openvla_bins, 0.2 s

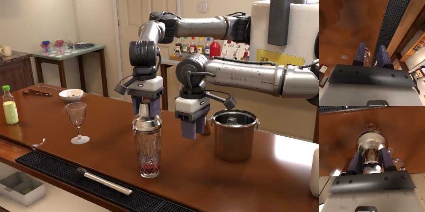R -39 12 1113, 4 93 36, -87 -14 47, 47. L 91 68 1002, 4 93 36, -59 31 -75, 32. Base. Camera 629, -4 -93 -36

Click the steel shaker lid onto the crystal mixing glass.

129 131 130 128 128 128 101 128 128 128 128 128 128 87 128 128 128
